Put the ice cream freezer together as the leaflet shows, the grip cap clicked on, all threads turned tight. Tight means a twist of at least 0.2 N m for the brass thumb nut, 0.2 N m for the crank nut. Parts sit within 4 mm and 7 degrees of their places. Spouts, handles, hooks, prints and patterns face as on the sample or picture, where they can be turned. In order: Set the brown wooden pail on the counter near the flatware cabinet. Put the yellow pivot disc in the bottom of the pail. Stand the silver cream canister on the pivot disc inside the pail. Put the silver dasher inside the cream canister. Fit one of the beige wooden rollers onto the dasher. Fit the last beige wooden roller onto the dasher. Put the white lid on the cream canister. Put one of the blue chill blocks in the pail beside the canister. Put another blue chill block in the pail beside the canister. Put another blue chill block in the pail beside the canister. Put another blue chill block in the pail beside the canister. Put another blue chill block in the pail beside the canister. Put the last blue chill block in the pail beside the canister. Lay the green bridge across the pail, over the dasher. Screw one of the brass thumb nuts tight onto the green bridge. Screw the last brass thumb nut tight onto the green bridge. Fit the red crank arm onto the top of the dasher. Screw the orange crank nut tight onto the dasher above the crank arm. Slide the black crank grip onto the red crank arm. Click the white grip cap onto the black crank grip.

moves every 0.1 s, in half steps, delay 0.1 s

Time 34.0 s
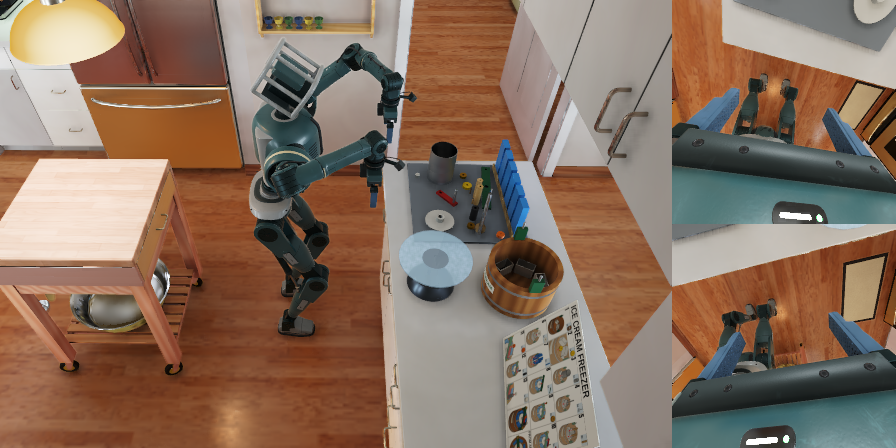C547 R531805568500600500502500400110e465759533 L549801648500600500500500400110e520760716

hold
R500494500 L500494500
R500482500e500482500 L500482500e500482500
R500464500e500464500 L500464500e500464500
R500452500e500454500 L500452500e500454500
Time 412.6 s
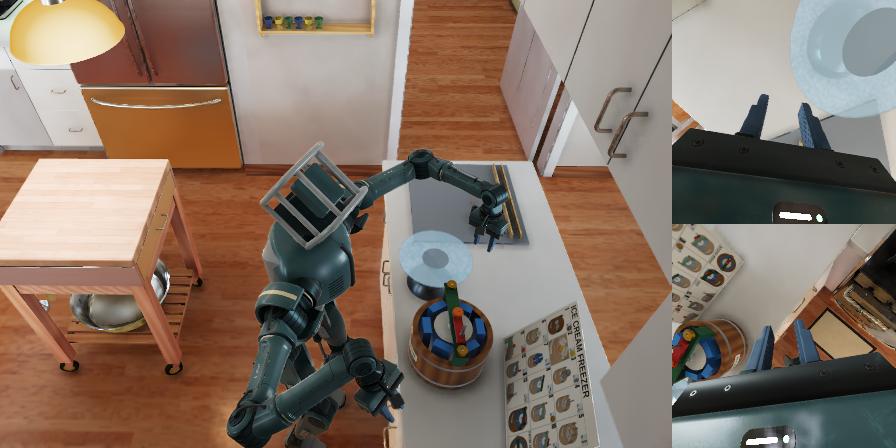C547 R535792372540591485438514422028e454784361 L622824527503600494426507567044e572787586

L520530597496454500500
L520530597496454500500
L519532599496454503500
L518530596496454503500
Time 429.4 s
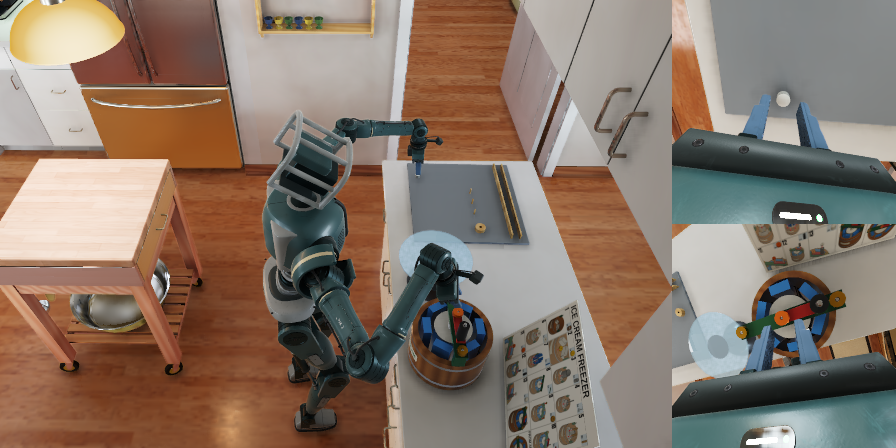C547 R583792450541591508487514402028e520785399 L589864666511599498483499401036e510801651

L500518500
L500530500e507504495
L500534500e509506496
L501530498
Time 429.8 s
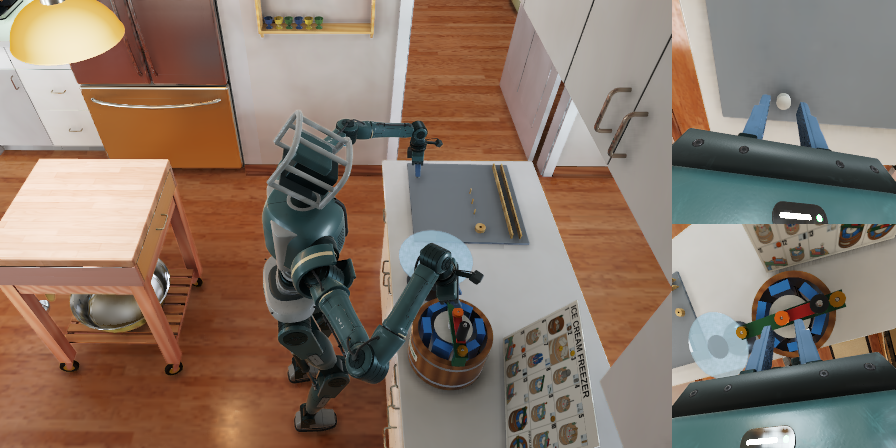C547 R583792450541591508487514402028e520784399 L589868666511599498483499401036e511802650

L500520500
L502508501
hold
hold
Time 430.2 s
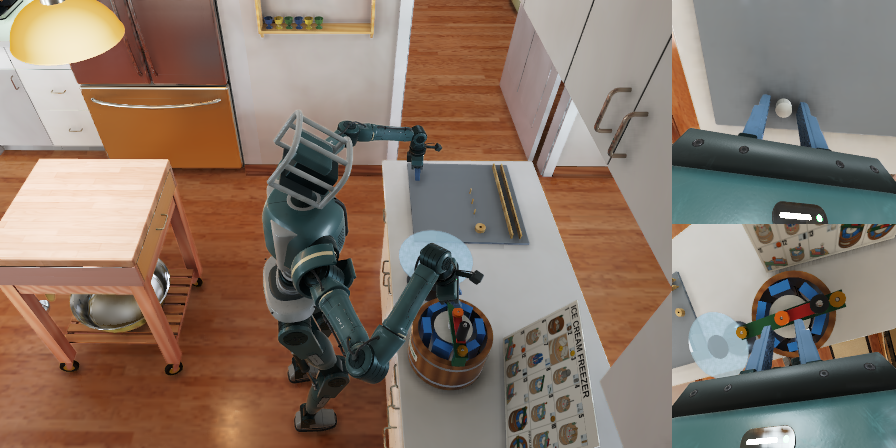C547 R583792450541591508487514402028e520785399 L590873666511599498483500401036e512804649

L501498498500500500474
hold
hold
hold
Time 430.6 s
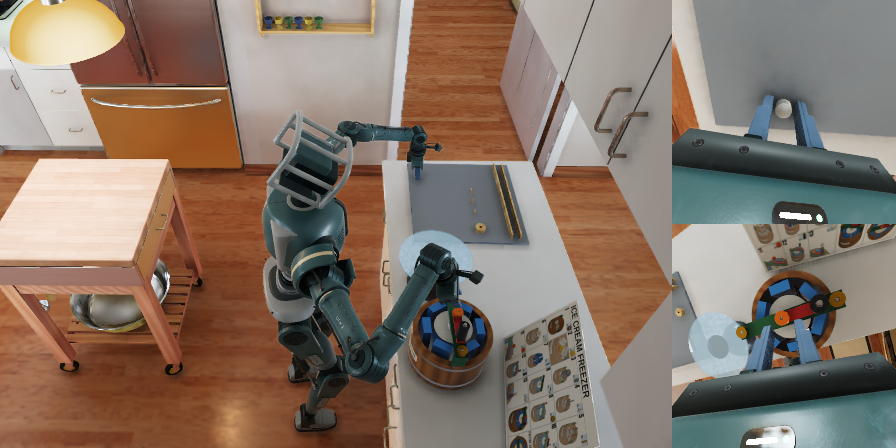C547 R583792450541591508487514402028e520785399 L590873666511599498483500401024e512804649

hold
hold
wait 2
L498486499
L500468496
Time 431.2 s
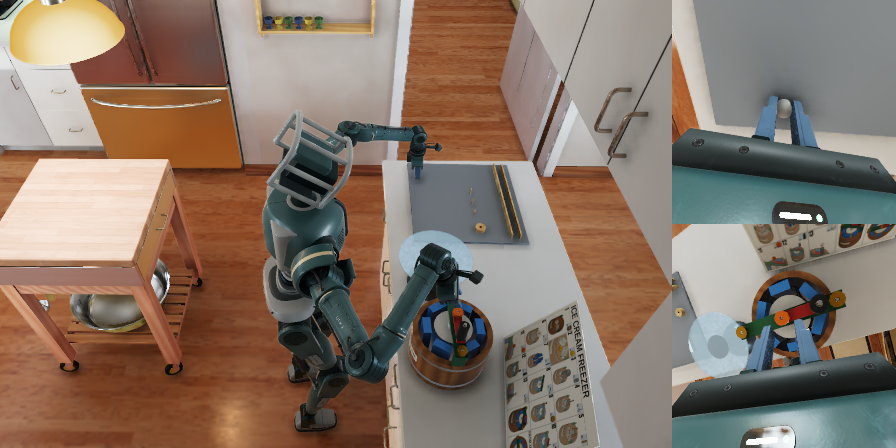C547 R583792450541591508487514402028e520785399 L590872666511599498483500401018e512804649

L501442485
L504422472
L504410463
L503408456
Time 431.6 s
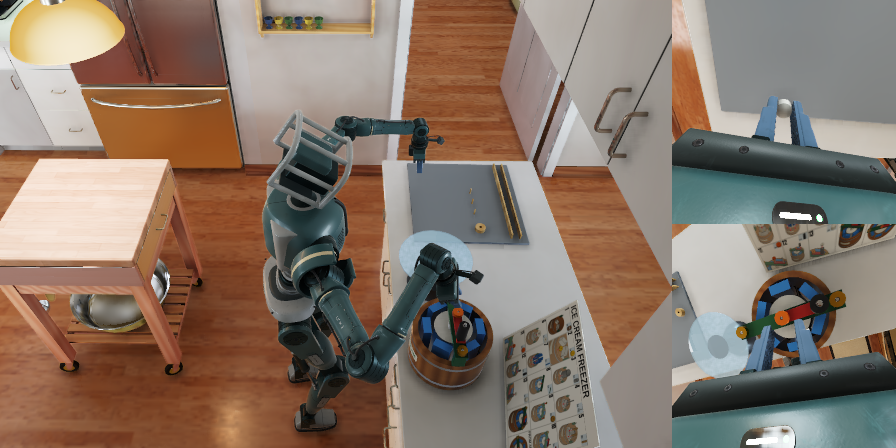C547 R583792450541591508487514402028e520785399 L590859662511599498483500401018e510799651

L504410450499498502500
L505412448e507460495
L507412445
L506414444
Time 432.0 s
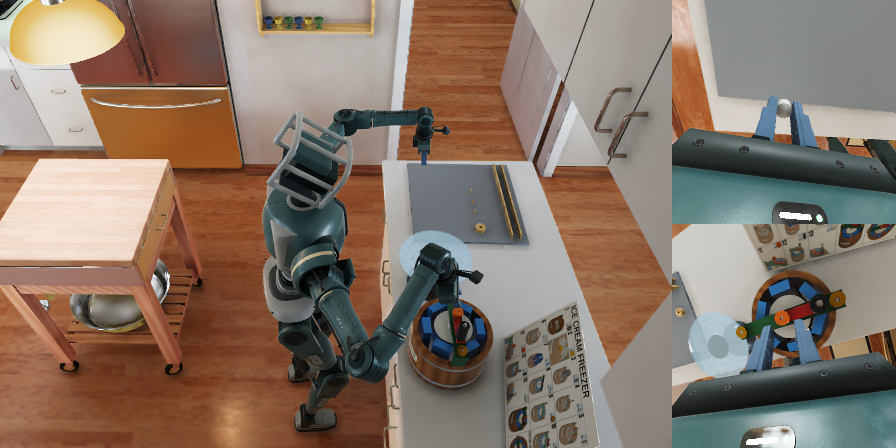C547 R583792450541591508487514402028e520785399 L591839651511599498484500401018e510792651

L507414442
L507416442
L507416440500498500500
L506416439e522458476
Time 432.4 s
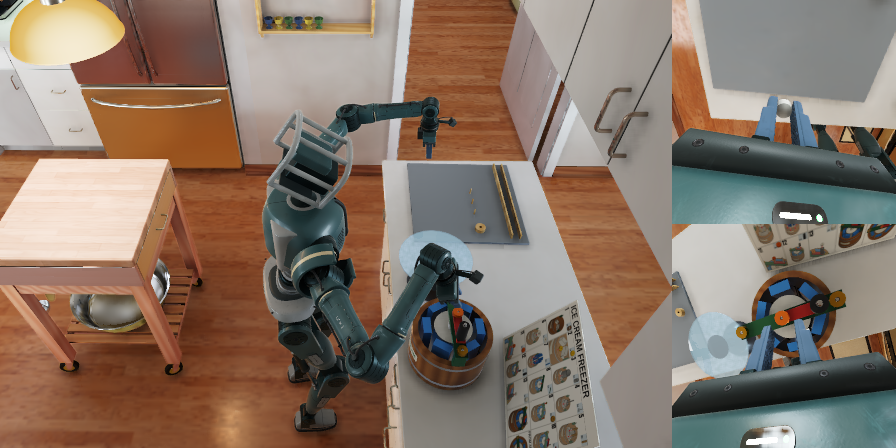C547 R583792450541591508487514402028e520785399 L592821639511599498484500401018e513785649

L506414439e524454472
L505418441501500503500
L506422439
L507430442
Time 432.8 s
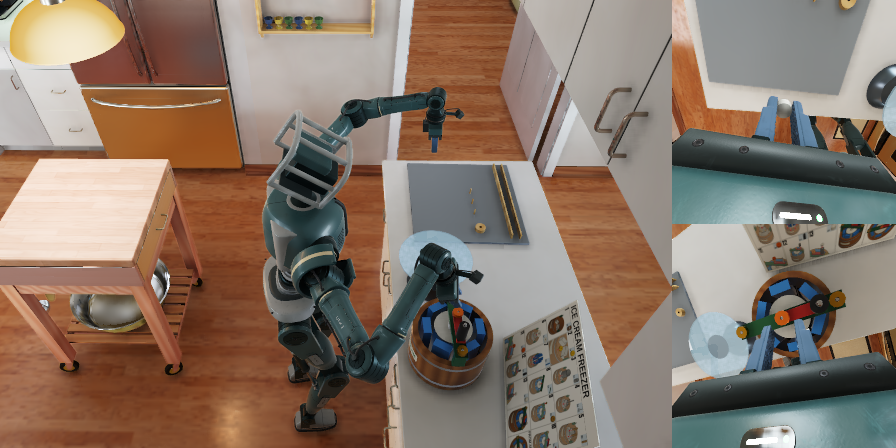C547 R583792450541591508487514402028e520785399 L593803626509600499485500401018e518776643

L505450453
L503474465
L502490483
hold
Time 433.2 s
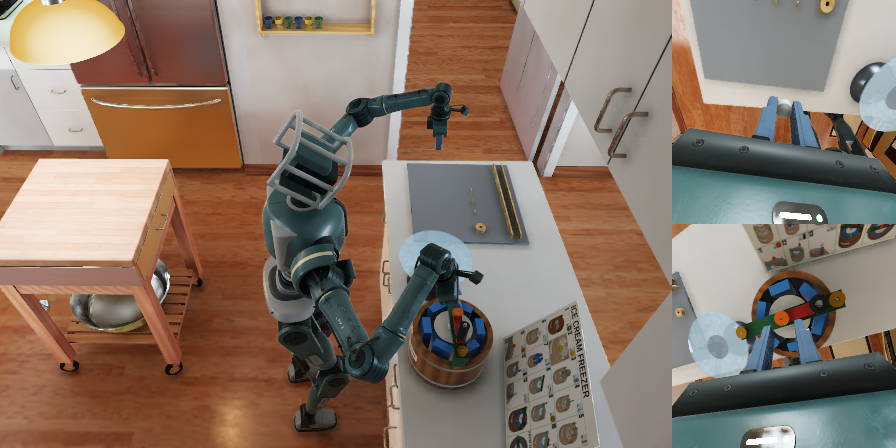C547 R583792450541591508487514402028e520785399 L593793616509600499485500401018e522770637

hold
hold
L500502500500498500500
hold
B499497495
